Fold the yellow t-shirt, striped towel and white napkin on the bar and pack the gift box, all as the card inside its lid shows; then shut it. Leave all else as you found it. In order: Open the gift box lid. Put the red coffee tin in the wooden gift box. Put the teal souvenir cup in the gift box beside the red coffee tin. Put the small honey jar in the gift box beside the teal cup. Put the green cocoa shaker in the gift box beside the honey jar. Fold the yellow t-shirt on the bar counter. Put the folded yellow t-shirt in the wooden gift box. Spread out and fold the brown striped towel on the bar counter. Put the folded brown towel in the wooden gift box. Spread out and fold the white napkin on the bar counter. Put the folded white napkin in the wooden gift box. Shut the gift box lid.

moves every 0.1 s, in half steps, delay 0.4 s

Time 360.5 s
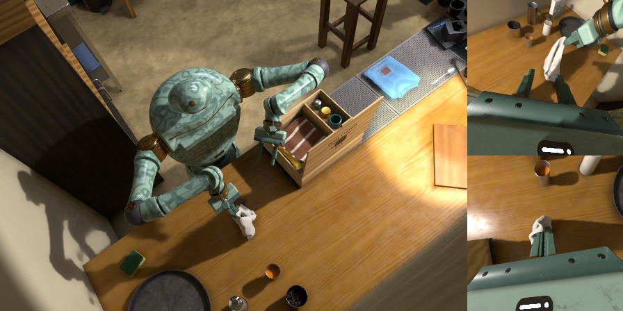C563 R449858356529589463422499437002e366815351 L481833400476562425405500530041e537821495

R498538462501490507500
R500538460501492507500
R498538462503492506500
R497540463504490507500
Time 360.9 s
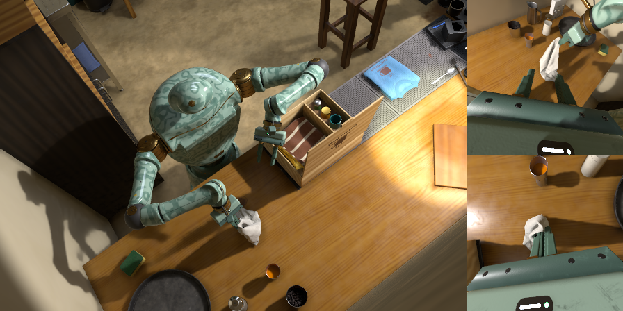C563 R450866348526591467427496432002e364821350 L481833400476562425405500530041e536821495

R491540463503486508500
R490538465500484508500
R487538465501484507500
R486540466501482507500
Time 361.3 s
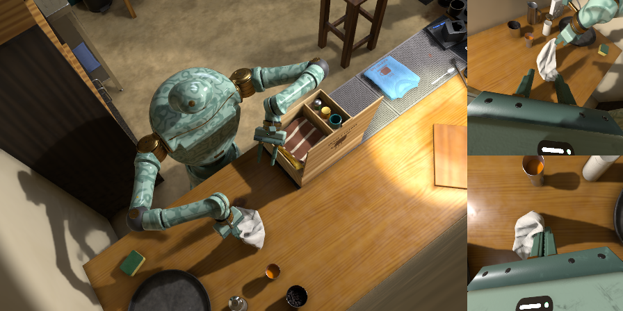C563 R450875339524593471432494427002e364825349 L481833400476562425405500530041e536821495

R486540466503482508500
R487540465501482510500
R489540466500482508500
R487540465501482507500
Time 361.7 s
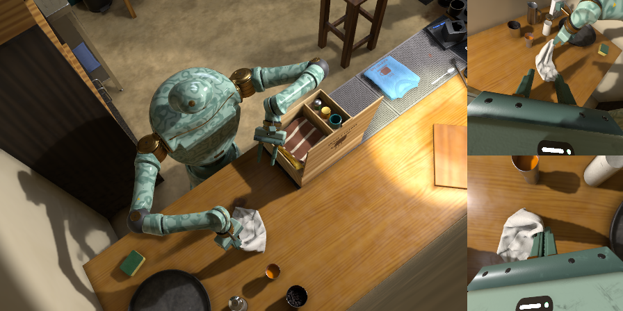C563 R447883332521595475441492420002e363829348 L481833400476562425405500530041e536821495

R486538466501484507500
R489530472501488507500
R493522482500490506500
R496510490500494503500
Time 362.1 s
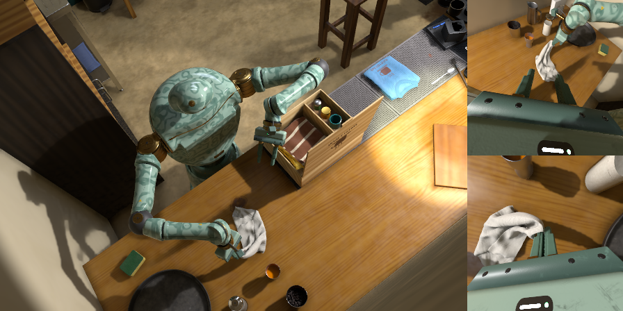C563 R445892324518596478453489412002e363833348 L481833400476562425405500530041e536821495

hold
hold
hold
R500498500501500499500 L491514492504496499497
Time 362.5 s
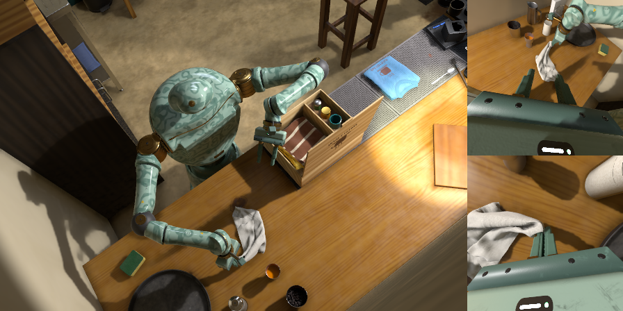C563 R443898319515597481461488409002e364835348 L481833400476562425405500530041e536821495

R500498500503500497500 L482530482508490497500
R497500500504498496500 L470548468514486497500
R497500500504498496500 L463562458520482497496
R497498500506498494500 L460568455523480497500
R499498499507498496500 L459570453521480496500
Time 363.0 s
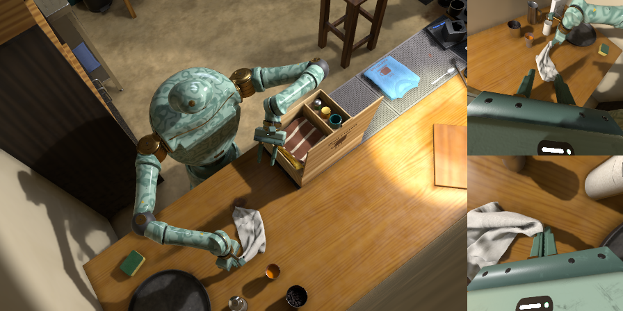C563 R443898319515597482461489408002e364836348 L480834399477562425404499529039e536821494

R497498500507498496500 L459568456521480496500
R497498500506498494500 L459568456521480496496
R497498500506498494500 L459568456521480496500
R497498500506498494500 L460568458523480497500e439496417
